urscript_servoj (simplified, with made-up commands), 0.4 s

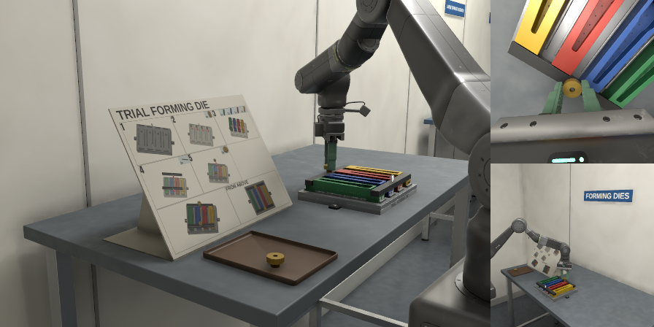R joints 28 59 51 0 70 108, 615 -374 74, 0 0 -100, -69 72 0, 29. Torso joints 483. Base. Camera -98 771 358, 65 -73 -21, -75 -66 0
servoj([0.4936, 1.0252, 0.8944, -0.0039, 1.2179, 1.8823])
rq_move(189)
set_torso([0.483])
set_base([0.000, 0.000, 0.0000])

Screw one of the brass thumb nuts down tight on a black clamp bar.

servoj([0.4917, 1.0247, 0.8905, -0.0031, 1.2273, 2.7729])
rq_move(255)
set_base([0.000, 0.000, 0.0001])
